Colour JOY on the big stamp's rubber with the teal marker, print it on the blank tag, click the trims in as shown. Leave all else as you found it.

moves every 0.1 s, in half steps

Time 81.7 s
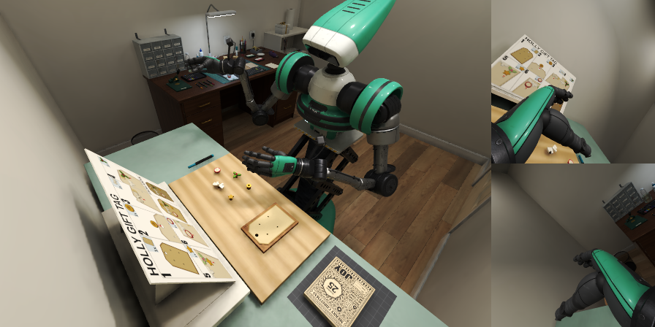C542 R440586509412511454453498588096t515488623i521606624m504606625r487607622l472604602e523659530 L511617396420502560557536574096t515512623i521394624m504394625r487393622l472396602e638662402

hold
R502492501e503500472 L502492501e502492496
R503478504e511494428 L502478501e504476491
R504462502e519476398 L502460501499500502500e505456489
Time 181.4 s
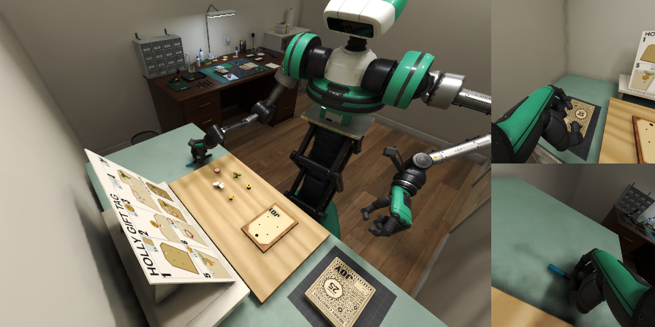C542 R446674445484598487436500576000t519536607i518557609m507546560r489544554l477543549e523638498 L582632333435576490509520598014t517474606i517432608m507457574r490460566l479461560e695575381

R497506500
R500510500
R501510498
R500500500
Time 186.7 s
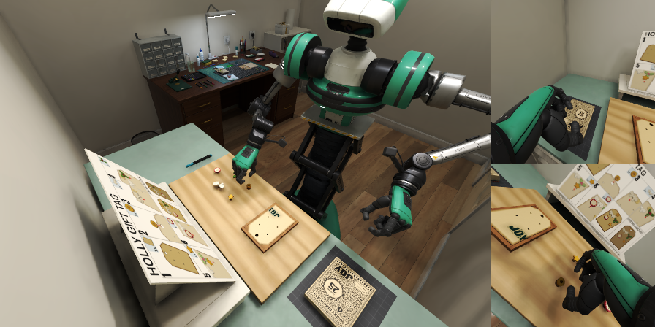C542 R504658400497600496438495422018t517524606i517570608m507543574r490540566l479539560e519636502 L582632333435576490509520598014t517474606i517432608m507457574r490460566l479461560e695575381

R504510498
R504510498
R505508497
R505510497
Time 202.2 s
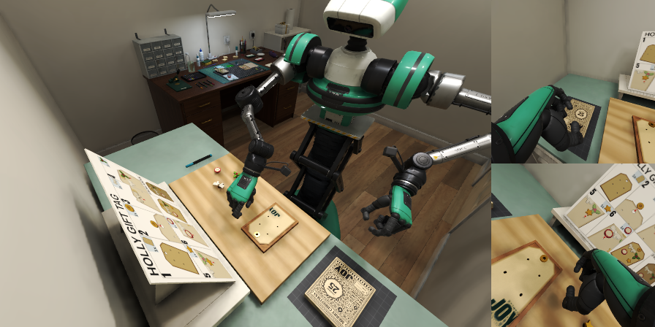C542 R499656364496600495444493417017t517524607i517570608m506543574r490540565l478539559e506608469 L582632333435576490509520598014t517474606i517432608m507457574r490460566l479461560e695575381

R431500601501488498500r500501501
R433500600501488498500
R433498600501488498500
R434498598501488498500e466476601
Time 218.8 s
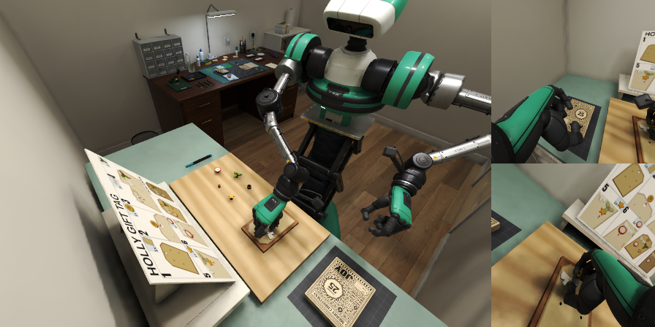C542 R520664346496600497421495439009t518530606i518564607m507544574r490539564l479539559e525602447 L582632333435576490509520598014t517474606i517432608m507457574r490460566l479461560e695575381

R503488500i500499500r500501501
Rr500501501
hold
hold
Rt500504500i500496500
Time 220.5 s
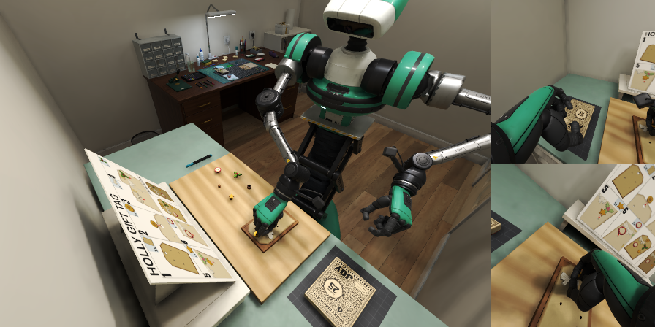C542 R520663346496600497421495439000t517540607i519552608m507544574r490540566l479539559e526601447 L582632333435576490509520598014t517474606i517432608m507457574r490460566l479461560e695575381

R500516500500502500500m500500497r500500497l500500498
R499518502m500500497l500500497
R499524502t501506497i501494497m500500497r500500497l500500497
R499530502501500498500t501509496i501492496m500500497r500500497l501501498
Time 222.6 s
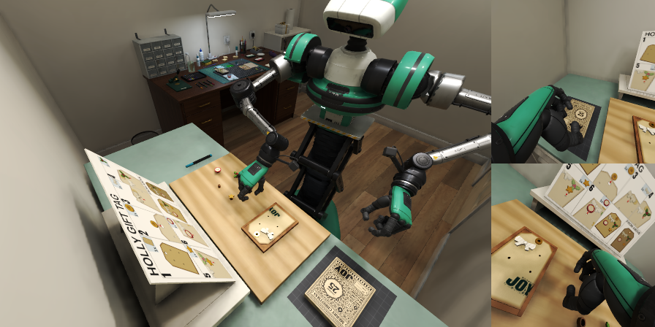C542 R506656380496600496419495441016t517526606i517569607m506544574r490540565l479539559e500602474 L582632333435576490509520598014t517474606i517432608m507457574r490460566l479461560e695575381

R456498609502504501500e454492602
R455500607e462490605
R455500607501502498500e470484607
R457498604501504498500e479478606
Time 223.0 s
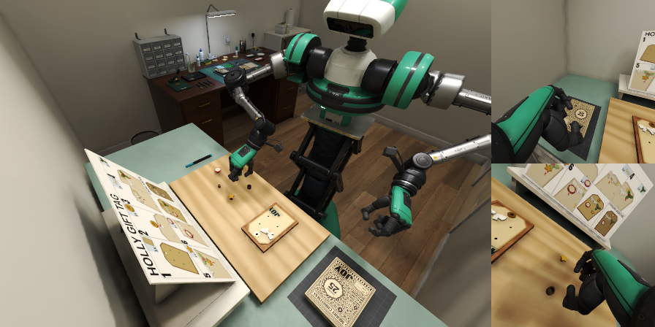C542 R497656403496600496418494443016t517526606i517569607m506544574r490540566l479539559e492600496 L582632333435576490509520598014t517474606i517432608m507457574r490460566l479461560e695575381

R461498597
R467502579
R480510551
R488512524
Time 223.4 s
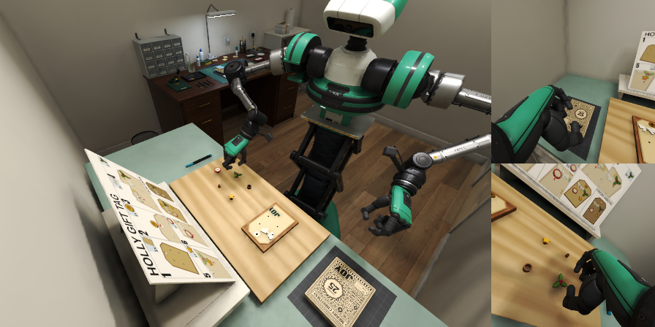C542 R492657416496600496418494444016t517526606i517569607m506544574r490540566l479539559e490596514 L582632333435576490509520598014t517474606i517432608m507457574r490460566l479461560e695575381

R497510507
hold
hold
hold
hold
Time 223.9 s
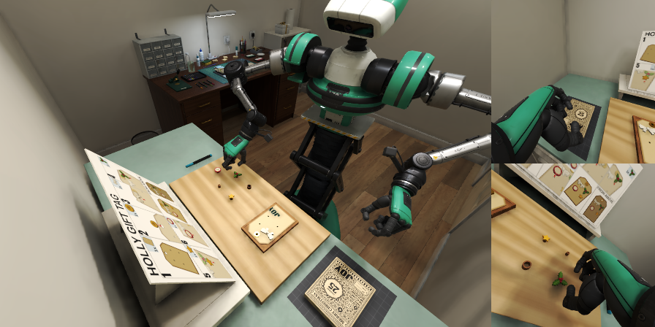C542 R491658417496600497418495444016t517526606i517569607m506544574r490540566l479539559e490596515 L582632333435576490509520598014t517474606i517432608m507457574r490460566l479461560e695575381

R500500500500502500500
R500504500
R501508498500504500500
R501510498
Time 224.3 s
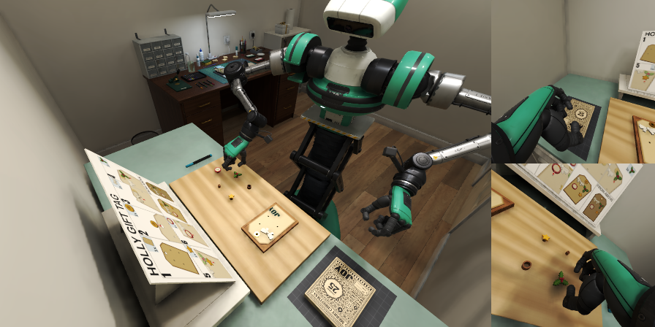C542 R491659417496600497416495445016t517526606i517569607m506544574r490540566l479539559e491597514 L582632333435576490509520598014t517474606i517432608m507457574r490460566l479461560e695575381

R501510498500504500500
R501510498
R501510498500504500500
R501512498
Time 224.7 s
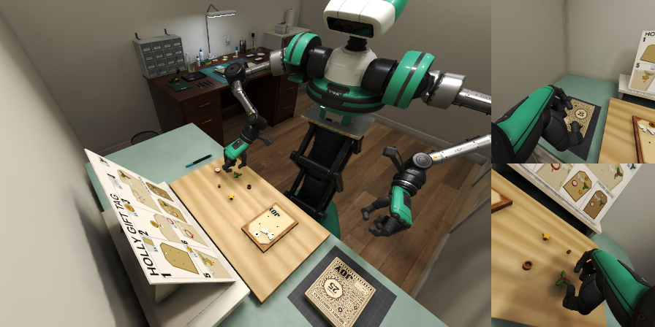C542 R491661417496600497415495447016t517526606i517569607m506544574r490540566l479539559e491598513 L582632333435576490509520598014t517474606i517432608m507457574r490460566l479461560e695575381

R501512498500502500500
R501510498500502500500
R500510500
R500510500
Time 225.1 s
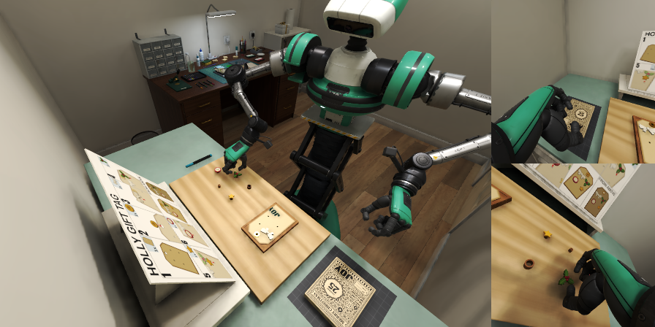C542 R492664417496600497414495449016t517526606i517569607m506544574r490540566l479539559e491599512 L582632333435576490509520598014t517474606i517432608m507457574r490460566l479461560e695575381

R502510501
R502510501
R500510500
R500510500
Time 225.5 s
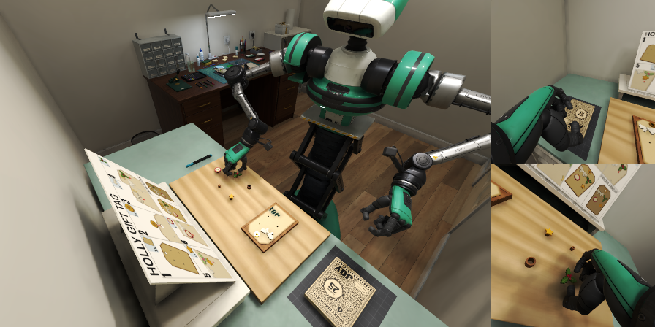C542 R492666417496600497414495449016t517526606i517569607m506544574r490540566l479539559e491600512 L582632333435576490509520598014t517474606i517432608m507457574r490460566l479461560e695575381

R500510500
R500510500
R500510500
R500510500
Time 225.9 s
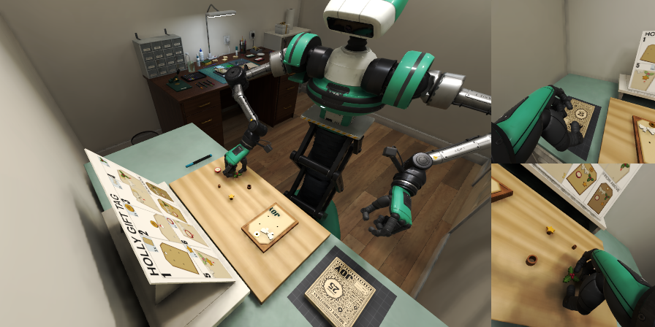C542 R492668417496600497414495448016t517526606i517569607m506544574r490540566l479539559e492601511 L582632333435576490509520598014t517474606i517432608m507457574r490460566l479461560e695575381

R500510500
R500512500
R500512500
R499498502
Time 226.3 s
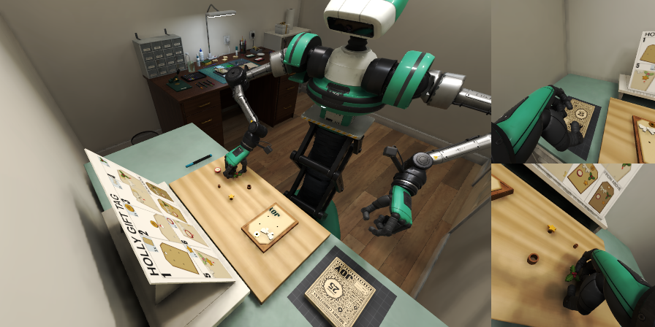C542 R492669417496600497414495449015t517526605i517569607m506544574r490540566l479539559e492602511 L583632333435575490509520598014t517474606i517432608m507457574r490460566l479461560e695575381

hold
Rt500499501
hold
hold
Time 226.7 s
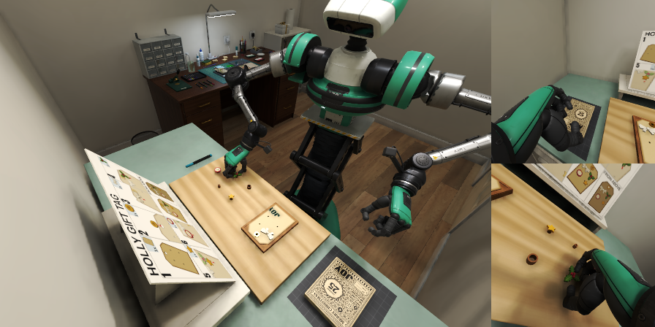C542 R492669417496600497414495449016t517525606i517569607m506544574r490540566l479539559e492602511 L582632333435576490509520598014t517474606i517432608m507457574r490460566l479461560e695575381

hold
R500494500
R500488500
R500488500
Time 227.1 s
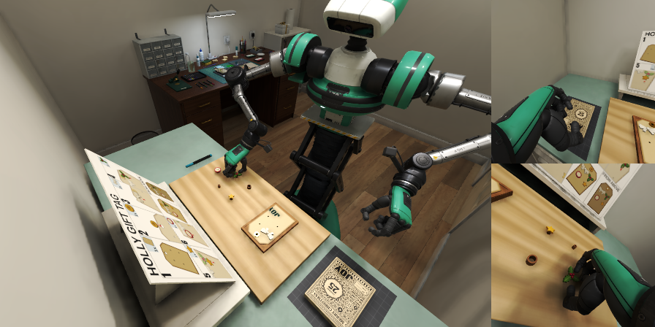C542 R492668417496600497414495449016t517525606i517569607m506544574r490540566l479539559e492601512 L582632333435576490509520598014t517474606i517432608m507457574r490460566l479461560e695575381

R500492500
hold
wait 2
R502498501t501505500i501495500
hold
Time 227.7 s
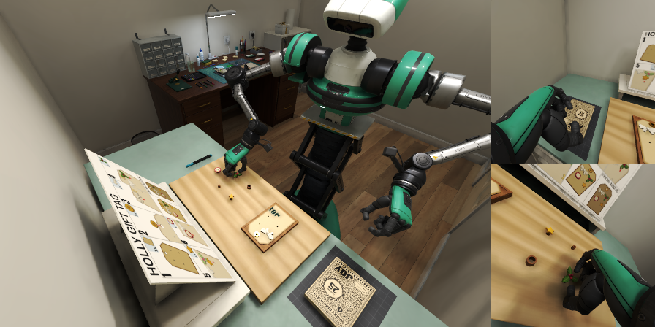C542 R492667417496600497414495449015t517526606i517568607m506544574r490540566l479539559e492601512 L582632333435576490509520598014t517474606i517432608m507457574r490460566l479461560e695575381

R500500500500498500500i500495500
R500500500t500502500i500495500
hold
Rt500502500i501495500
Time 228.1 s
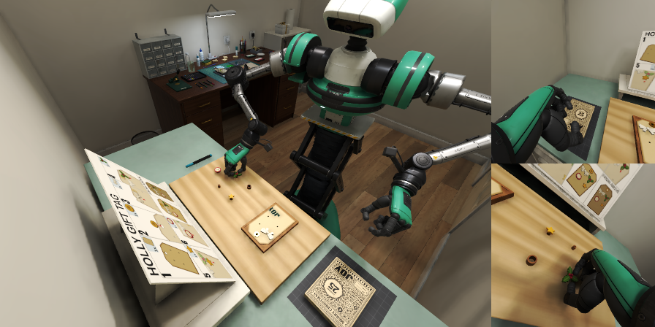C542 R492667417496600497415495448007t518531606i518561608m506544574r490540566l479539559e492601512 L582632333435576490509520598014t517474606i517432608m507457574r490460566l479461560e695575381

Rt500503500i501495500
Rt500503500i501495500
Rt500503500i500501500
Rt500499499i500499499
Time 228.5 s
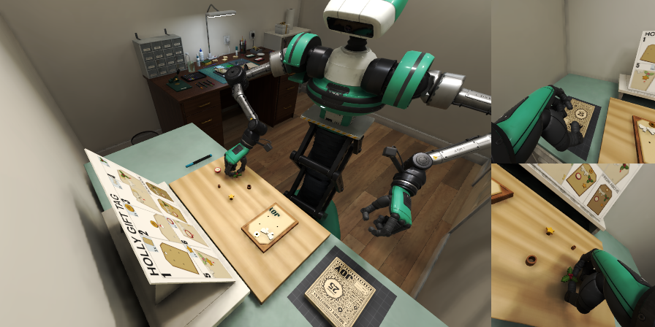C542 R492667417496600497415495448003t518534607i519559608m506544574r490540566l479539559e492601512 L582632333435576490509520598014t517474606i517432608m507457574r490460566l479461560e695575381

Rt500501498i500496498m500500499r500500499l500500499
Rt500502498i500494498m500500497r500500497l501500497
hold
Rt500503499i501496498m500500497r500500497l501501497
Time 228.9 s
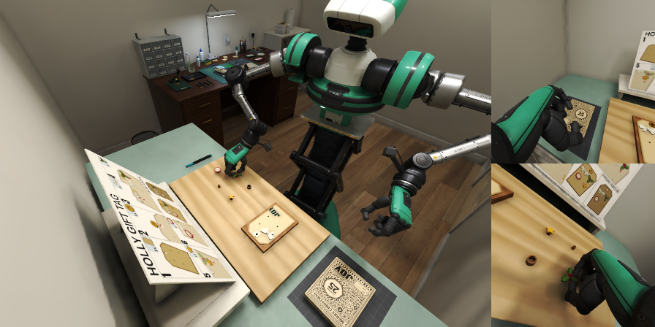C542 R492667417496600497415495448002t518534606i518557608m506544572r491540563l479539557e492601512 L582632333435576490509520598014t517474606i517432608m507457574r490460566l479461560e695575381

Ri501496498m500500497r500500497l501500497
Rm500500497l500500498
R502498501t500501500i500497499m500500497r499501498l500501498
R502490501l500501499
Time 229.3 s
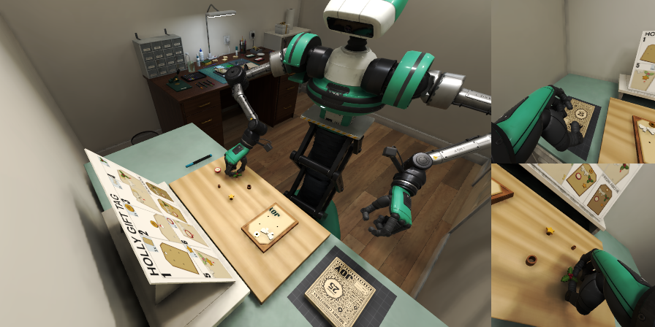C542 R492667417496600497415495448002t518534606i519557608m506544568r490540560l479539554e492601512 L582632333435576490509520598014t517474606i517432608m507457574r490460566l479461560e695575381

R500478500l500501500
R500466500r500501500
R502456494
R510456475502492501500
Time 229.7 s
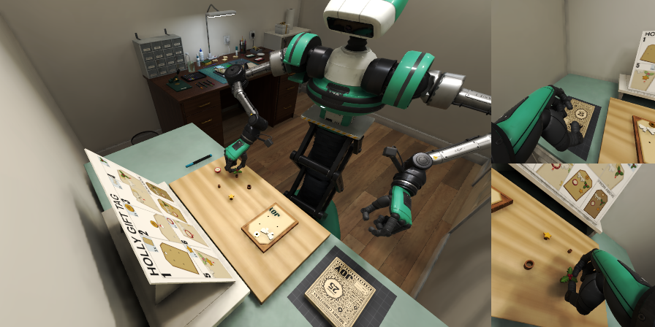C542 R492660417496600497415495448002t518534607i518557608m506544567r490541560l479540554e491599512 L582632333435576490509520598014t517474606i517432608m507457574r490460566l479461560e695575381

R517462450502482501500
R524478422500474500500e499500440
R532492403500468500500e503504426
R535500395500466500500e510506421
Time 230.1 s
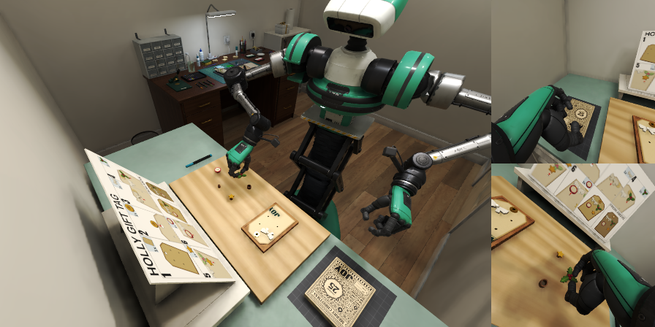C542 R496655404496600497423495436002t518534607i518557608m506544567r490541560l479540554e491599501 L582632333435576490509520598014t517474606i517432608m507457574r490460566l479461560e695575381

R535500395500466500500
R534500394500464500500m500500501
R535502395499464502500t500503498
R535500395497464500500t500504498i501496498m500500499r500500499
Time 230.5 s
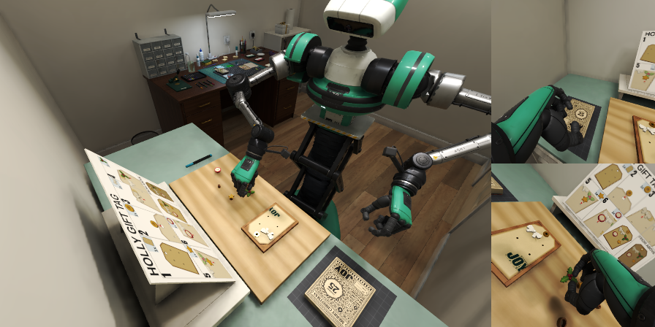C542 R504656379497600497445496417002t518534607i518557608m506544568r490541560l479540554e495600483 L582632333435576490509520598014t517474606i517432608m507457574r490460566l479461560e695575381

R533500398498466499500i501495498l500500499e533494421
R530500409498470499500m500501498r500501498e533490427
R524500425499474502500m500501498l500501498
R514506450499482502500
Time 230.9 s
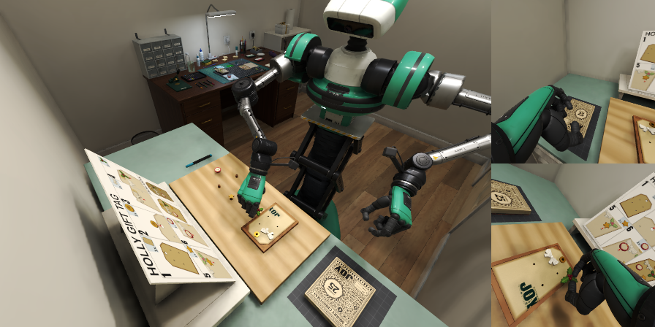C542 R510656359498600496465496406002t517534606i519556608m506545565r490542558l478541553e502599467 L582632333435576490509520598014t517474606i517432608m507457574r490460566l479461560e695575381

R508510473497492500500
R503508490
Rt500503499i500497499l501500501
Rm500499502r500500501l501499501
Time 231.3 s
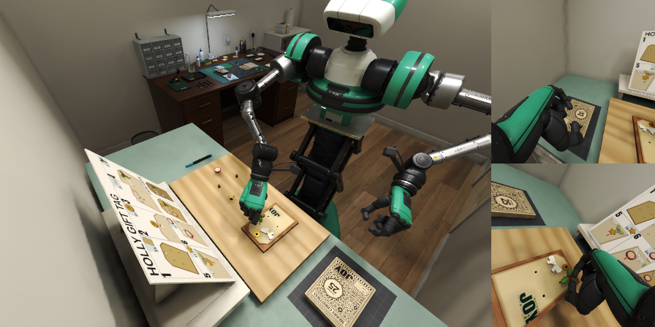C542 R512657355498600495468495405002t517534606i519556608m506545565r490542558l478541552e505599464 L582632333435576490509520598014t517474606i517432608m507457574r490460566l479461560e695575381

Rr500499502l500499502
Rm500500502
R499500502500498500500l500500501
hold
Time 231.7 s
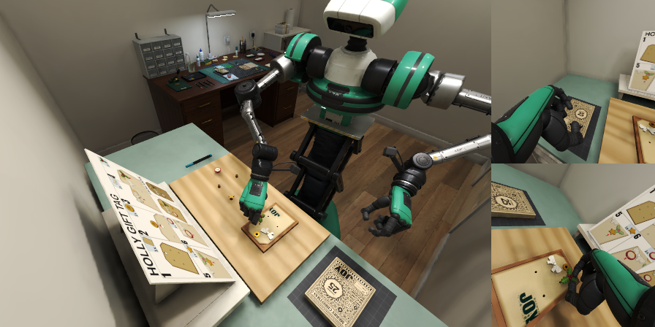C542 R511657355498600495469495405002t517534607i518557608m506544567r490541560l478540554e505599464 L582632333435576490509520598014t517474606i517432608m507457574r490460566l479461560e695575381

hold
R500510500500498500500
R497522500500494500500
R497528500500494500500
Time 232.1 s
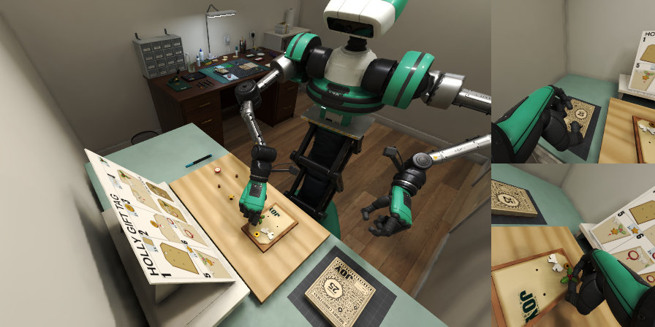C542 R511660355498600495471495404002t517534607i518557608m506544567r490541560l478541554e505600465 L582632333435576490509520598014t517474606i517432608m507457574r490460566l479461560e695575381

R497526500500496500500
R500522500
R500516500500498500500
hold
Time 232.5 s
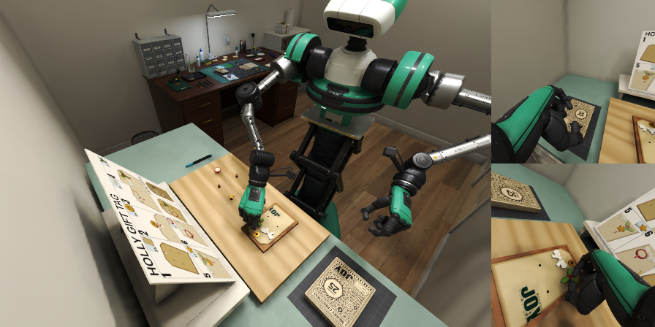C542 R511665355498600495473495404002t517534607i518557608m506544567r490541560l478541554e506602464 L582632333435576490509520598014t517474606i517432608m507457574r490460566l479461560e695575381

R500502500
hold
hold
hold
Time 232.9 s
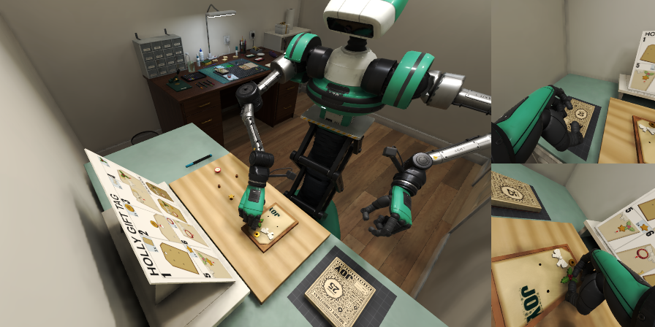C542 R511665355498600495474495404002t517534607i518557608m506544567r490541560l478541554e506602464 L582632333435576490509520598014t517474606i517432608m507457574r490460566l479461560e695575381

hold
R500502500498500499500
R500504500
R499504502
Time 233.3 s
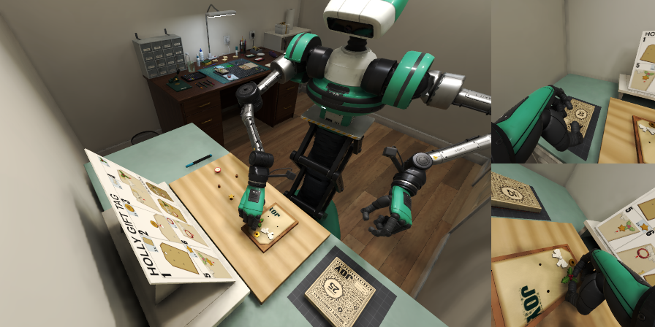C542 R511665355499600494474494404002t517534607i518557608m506544567r490541560l478541554e506603465 L582632333435576490509520598014t517474606i517432608m507457574r490460566l479461560e695575381

R502504501
R500500500
hold
hold
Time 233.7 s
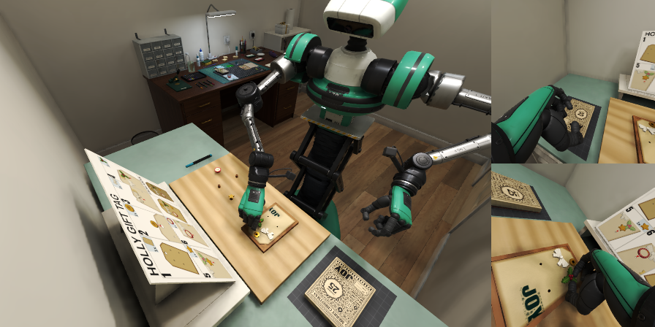C542 R511666355499600495474494404002t517534607i518557608m506544567r490541560l478541554e506603465 L582632333435576490509520598014t517474606i517432608m507457574r490460566l479461560e695575381

R500498500
hold
hold
Rt502503498m500500501
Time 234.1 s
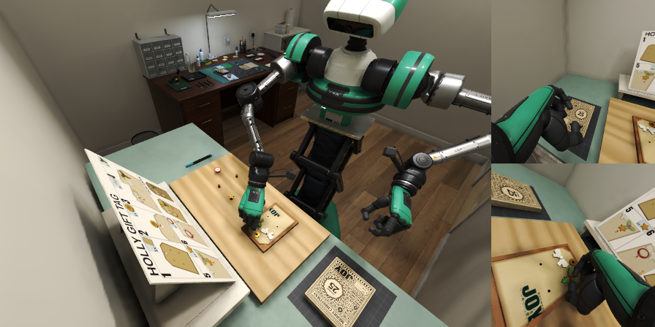C542 R511665355499600495474494404002t517534607i518557608m506544567r490541560l478541554e506603465 L582632333435576490509520598014t517474606i517432608m507457574r490460566l479461560e695575381

Rt502504498i501496498m500500499
R501500498t501505498r500501498l500500499
Rm500500498l500501498
R502500501m500500498
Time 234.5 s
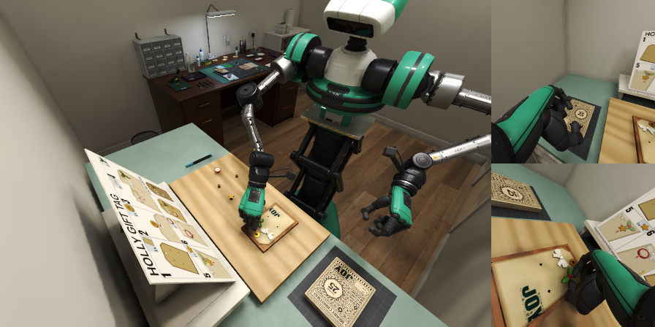C542 R511665355499600494474494404002t518534606i519557608m506544566r490542558l478541553e506603464 L582632333435576490509520598014t517474606i517432608m507457574r490460566l479461560e695575381

R502502504i501495498r499501499
R501502506
R497500503
R496500502
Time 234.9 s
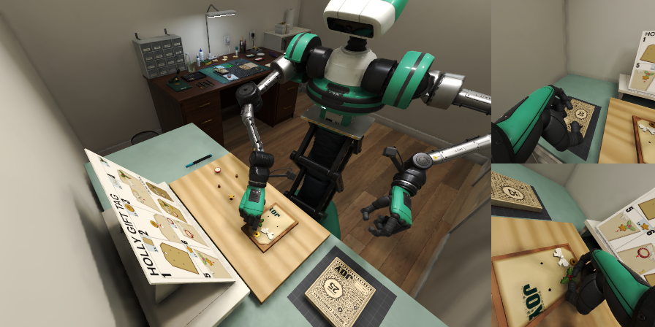C542 R511666356499600494474494404001t518534606i519556608m506544565r490543558l478542552e506603465 L582632333435576490509520598014t517474606i517432608m507457574r490460566l479461560e695575381

R496502499
R495502496
R498500496i500496497m500501499r500500499l501500499
R501500496t501506497i501495496
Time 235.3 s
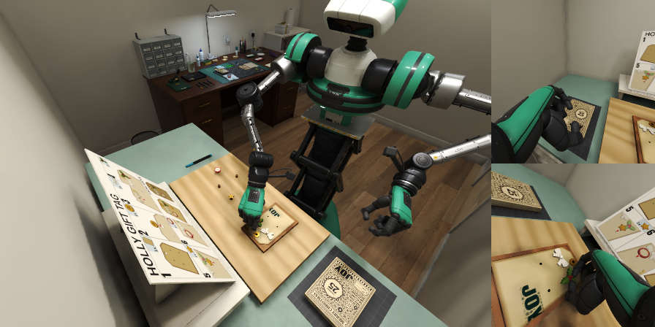C542 R511666355499600495474494404001t518534606i519556608m506545564r489543557l478542552e506603464 L583632333435576490509520598014t517474606i517432608m507457574r490460566l479461560e695575381

R503500497t501507497i501494496l500500499
R504500498t501506497i501495497
R504500501l500500501
R502500504m500499501r500500501
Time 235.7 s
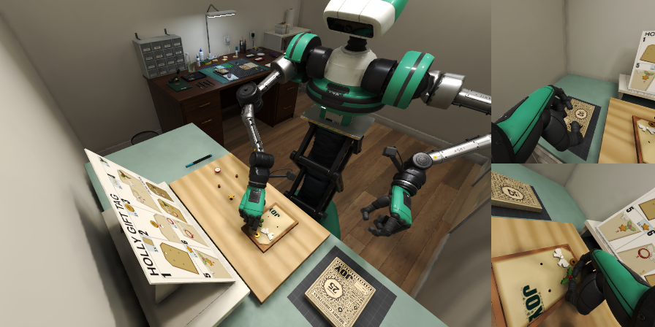C542 R511666355499600494474494404001t517534606i519556608m506545564r490543557l478542551e506603464 L582632333435576490509520598014t517474606i517432608m507457574r490460566l479461560e695575381

R499500504t501504498i500496498
R496500505r500500499l501500500
R496500502m500500499r500500499
R496500499
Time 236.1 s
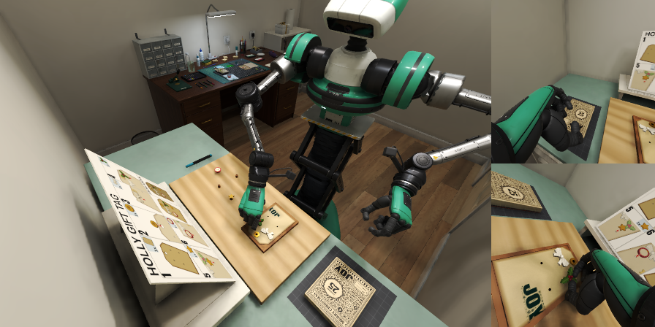C542 R511666356499600494474494404001t518534606i519556608m506544564r490543557l478542552e506603465 L582632333435576490509520598014t517474606i517432608m507457574r490460566l479461560e695575381

R497502497
R500500497
Rt501505497i501495497l500500499
Rt501506497i501494497
